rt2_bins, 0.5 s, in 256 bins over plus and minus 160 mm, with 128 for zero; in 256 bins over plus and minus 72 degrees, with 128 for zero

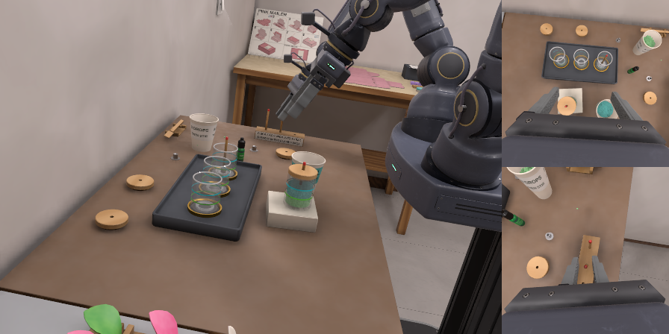R 474 -228 83, 46 12 -88, 26 -97 0, 25. L 430 200 231, 48 0 -88, 0 -100 0, 100. Base. Camera 420 1112 462, 9 -92 -39, -98 -14 12

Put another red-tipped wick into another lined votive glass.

0 128 128 128 128 128 128 255 128 128 128 128 128 128 24 128 128 128
